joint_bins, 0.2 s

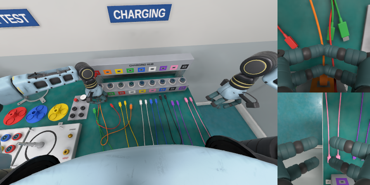R joints 89 105 -88 131 95 -100 -64, 269 -404 919, -20 0 -98, 0 100 0, 14, tips 19 -15 109, 19 15 109, -19 15 109, -19 -15 109. L joints 86 51 -104 105 94 -83 -36, 398 207 816, -24 0 -97, -1 100 0, 0, tips 19 5 108, 19 -5 108, -19 -5 109, -19 6 109. Torso joints 645. Base. Head -6 57. Camera 120 -7 1332, 54 -5 -84, -10 -100 0

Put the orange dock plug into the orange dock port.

128 128 128 128 128 128 128 32 128 128 128 128 128 128 128 128 128 128 128 128 128 128 128 128 128 128 128 0 128 142 136 128 110 141 128 110 142 128 146 142 128 128 128 128 128 128
